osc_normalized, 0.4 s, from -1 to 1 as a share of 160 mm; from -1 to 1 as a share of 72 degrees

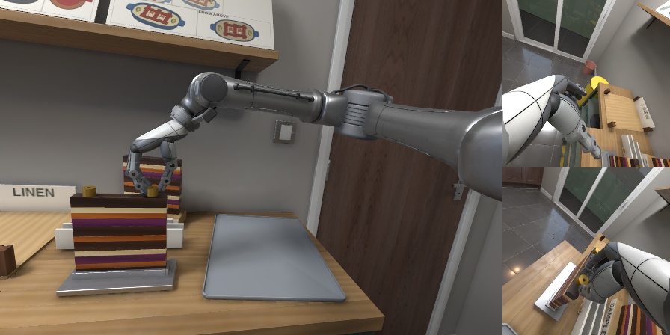R 674 -128 217, -1 -1 -100, 47 88 -1, 13, tips 16 37 133, 25 69 135, 6 64 134, -11 63 131. L 574 228 371, 64 -49 -59, -36 -87 33, 104, tips 9 10 133, 25 -112 135, 7 -113 135, -11 -113 131. Base. Camera 195 89 386, 66 -72 -21, -72 -69 9

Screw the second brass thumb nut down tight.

[-0.004, 0.005, -0.004, -0.003, 0.003, -0.606, 1.00, -0.001, -0.020, 0.014, 0.006, 0.015, 0.007, 0.000, 0.009, 0.007, 0.000, 0.000, 0.000, 0.000, 0.000, 0.000, 0.000, 0.000, 0.000, -1.00, 0.000, 0.000, 0.000, 0.000, 0.000, 0.000, 0.000, 0.000, 0.000, 0.000, 0.000, 0.000, 0.000, 0.000, 0.000]
